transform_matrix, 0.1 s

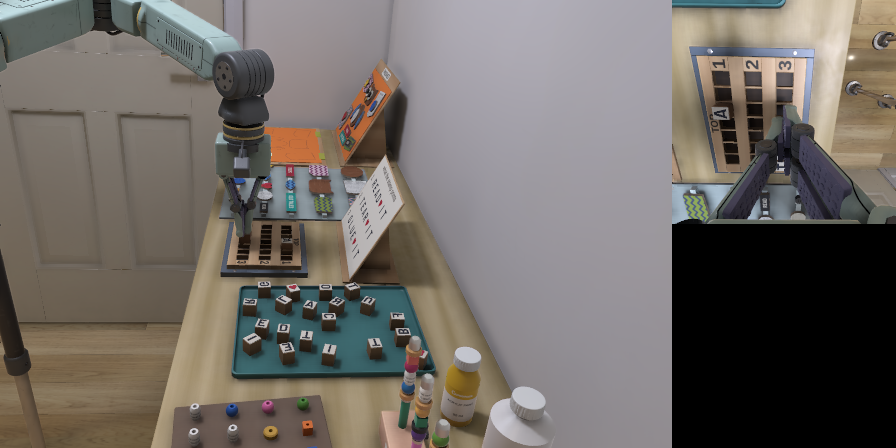R 565 232 59, 0 0 -100, -92 -39 0, 0. Base. Camera 942 -554 493, -24 86 -44, 95 30 6
matrix: 0.389 -0.921 -0.004 0.565 -0.921 -0.389 -0.001 0.232 -0.001 0.004 -1.000 0.059; gripper: 0.000
base: 0.000 0.000 0.000

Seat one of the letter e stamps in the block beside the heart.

matrix: 0.388 -0.922 -0.004 0.565 -0.922 -0.388 -0.001 0.232 -0.001 0.004 -1.000 0.056
